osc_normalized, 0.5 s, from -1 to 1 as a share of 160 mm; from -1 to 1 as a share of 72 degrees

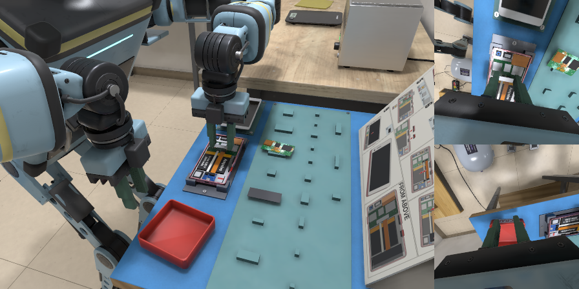R 376 -208 69, 9 2 -100, -15 99 0, 29. L 430 22 38, 0 0 -100, 99 14 0, 30. Base. Camera 689 -484 468, -37 70 -61, 89 45 -4

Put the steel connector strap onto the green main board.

[0.000, 0.000, 0.000, 0.000, 0.000, 0.000, 0.46, 0.000, -0.002, -0.046, 0.000, 0.001, -0.007, 0.18, 0.000, 0.000, 0.000]
